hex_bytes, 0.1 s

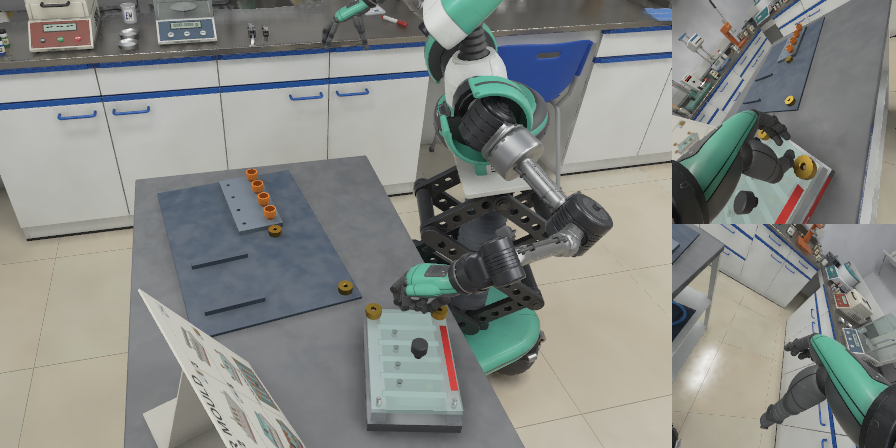R 47 637 1676, 0 100 0, -100 0 2, 96, tips 15 -12 123, 21 106 124, 4 106 125, -13 107 122, -28 104 102. L 174 770 745, -7 100 5, 86 9 -50, 18, tips 20 -41 119, 24 -75 125, 7 -74 125, -10 -40 66, -21 -39 60. Base. Camera 844, 2 61 79, 100 -3 0

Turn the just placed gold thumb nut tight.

80080080080080080000080080080080080080080080080080080080080080080088B79C80B800800800A20802851808800800800800800800800800800800800800800800800
